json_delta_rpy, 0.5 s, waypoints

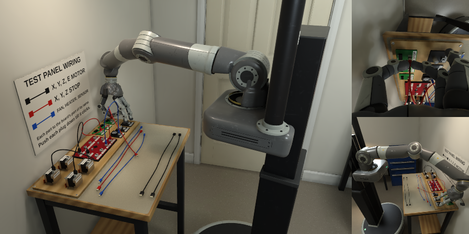R 764 -74 46, -7 22 -97, -97 -22 2, 2, tips 0 -15 158, 30 94 176, 0 11 161, -30 95 177. Base. Camera -155 898 694, 43 -78 -45, -88 -48 -1

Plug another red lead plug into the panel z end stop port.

{"arm": {"position": {"x": 0.5, "y": -1.3, "z": -3.2}, "rotation": {"roll": 0.0, "pitch": -0.1, "yaw": -0.1}, "grip": 0.00, "thumb": {"thumb_x": 0.0, "thumb_y": 8.0, "thumb_z": -5.1}, "index": {"index_x": 0.0, "index_y": 0.6, "index_z": -0.4}, "middle": {"middle_x": 0.0, "middle_y": -12.0, "middle_z": -7.0}, "ring": {"ring_x": 0.0, "ring_y": -0.1, "ring_z": 0.1}}}
